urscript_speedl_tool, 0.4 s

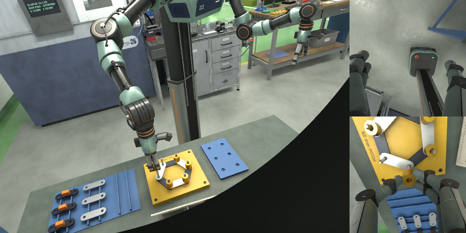R -154 574 521, 0 100 0, 16 0 -99, 16, tips 0 -17 145, 12 16 146, -12 17 146. L 602 470 1067, 0 100 0, -65 0 -76, 126, tips 0 75 145, 12 -74 147, -12 -74 147. Base. Camera 680, -8 58 81, 99 14 0

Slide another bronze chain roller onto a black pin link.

speedl(in_tool([0.002, 0.003, 0.017, 0.00, 0.00, 0.00]), a=5) # right
rq_move(252) # right
set_thumb([0.000, 0.000, 0.000]) # right
set_index([0.000, 0.000, 0.000]) # right
set_middle([0.000, 0.000, 0.000]) # right
speedl(in_tool([0.000, 0.000, 0.000, 0.00, 0.00, 0.00]), a=5) # left
rq_move(0) # left
set_thumb([0.000, 0.000, 0.000]) # left
set_index([0.000, 0.000, 0.000]) # left
set_middle([0.000, 0.000, 0.000]) # left
set_base([0.000, 0.000, 0.000])
